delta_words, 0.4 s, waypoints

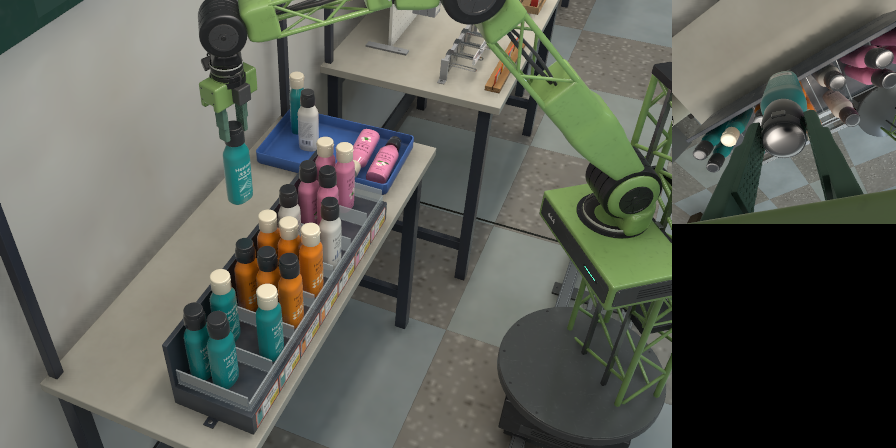R -208 927 1306, 0 100 0, 64 0 77, 39. Base. Camera 1374, 0 67 74, 100 0 0

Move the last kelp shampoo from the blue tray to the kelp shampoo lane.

R up 1 away 1 tipaway 0 close 9 B550563614
